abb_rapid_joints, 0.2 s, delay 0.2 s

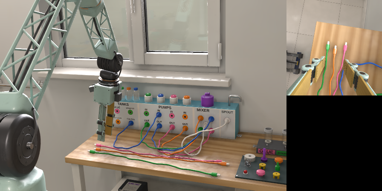R joints -10 51 95 17 34 -96, 849 197 94, 0 17 -99, 100 2 0, 60. Torso joints 153. Camera -576 -621 761, 88 38 -29, 38 -92 -6
MoveAbsJ [-9.7,51.1,95.2,17.4,33.5,-95.6], vmax, fine, tool0;
g_MoveTo 60.2;
Set_torso [152.6];

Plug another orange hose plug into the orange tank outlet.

MoveAbsJ [-9.8,51.7,95.2,18.3,32.9,-96.5], vmax, fine, tool0;
g_MoveTo 22.2;
